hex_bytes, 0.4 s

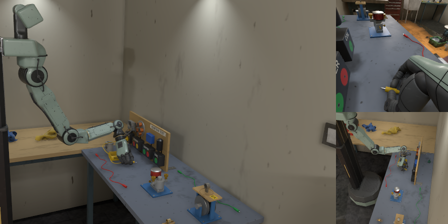R -175 829 1914, 48 87 10, -6 15 -99, 0, tips 23 42 128, 25 67 130, 8 52 86, -13 48 76. Base. Camera 830, 2 24 97, 100 -7 0

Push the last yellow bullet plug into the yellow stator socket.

8917CF6F1800800800FFF7FD7F48078008008008018017CC8008077DB800800800
